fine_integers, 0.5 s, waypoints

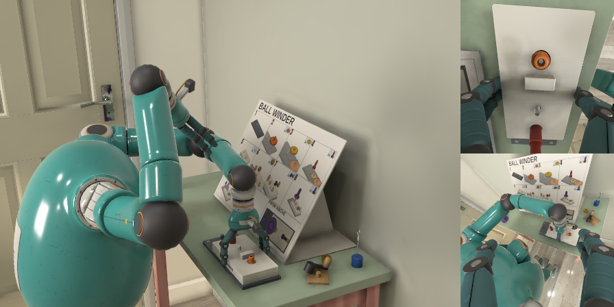R 222 -197 1336, 44 60 -67, 55 -77 -32, 126, tips 0 -75 146, 12 74 147, -12 74 147. L 382 -127 933, 0 0 -100, -99 -14 0, 103, tips 0 63 145, 12 -58 146, -12 -58 146. Base. Camera -34 -1433 1722, 27 90 -33, 96 -29 -3
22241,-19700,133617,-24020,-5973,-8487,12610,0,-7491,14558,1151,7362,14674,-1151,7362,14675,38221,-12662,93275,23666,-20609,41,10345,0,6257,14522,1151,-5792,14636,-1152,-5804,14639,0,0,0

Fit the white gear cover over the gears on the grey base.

22683,-19903,133517,-24106,-5736,-8325,12610,0,-7089,14559,1152,6961,14675,-1151,6961,14675,38352,-12662,92982,23671,-20604,60,8844,0,4783,14710,1152,-4580,14736,-1151,-4693,14745,-11,-8,3
